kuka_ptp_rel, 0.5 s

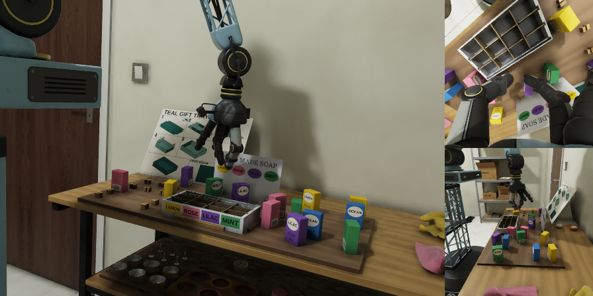R joints 3 40 -16 120 32 23 -106, 600 -145 950, 2 3 -100, 47 88 4, 20, tips 0 -23 176, 30 124 157, 0 20 178, -30 125 157. Torso joints 642. Base. Camera -335 -731 1155, 83 53 -15, 55 -83 8

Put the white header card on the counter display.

PTP_REL {A1 -12.28, A2 6.84, A3 -13.17, A4 -15.06, A5 7.41, A6 12.89, A7 38.30}
GRIP(19.8)
